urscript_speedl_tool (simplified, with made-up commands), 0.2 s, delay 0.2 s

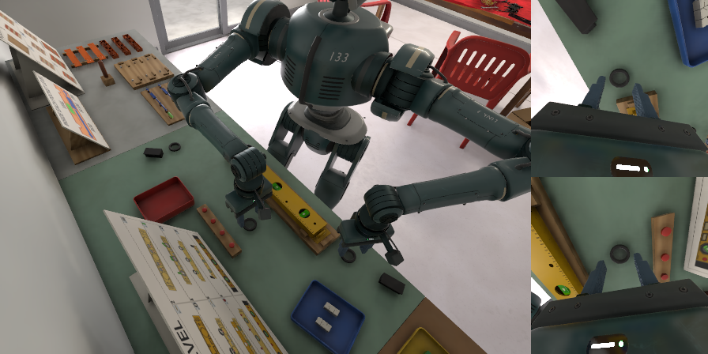R -12 660 400, 2 100 -1, -78 1 -63, 49. L 252 662 311, 0 100 0, -99 0 -15, 49. Base. Camera 707, 4 77 63, 100 -5 0

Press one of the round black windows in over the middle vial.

right: speedl(in_tool([0.001, 0.008, 0.056, 0.00, 0.00, 0.00]), a=5)
right: rq_move(141)
left: speedl(in_tool([0.000, 0.000, 0.000, 0.00, 0.00, 0.00]), a=5)
left: rq_move(142)
set_base([0.000, 0.000, 0.00])
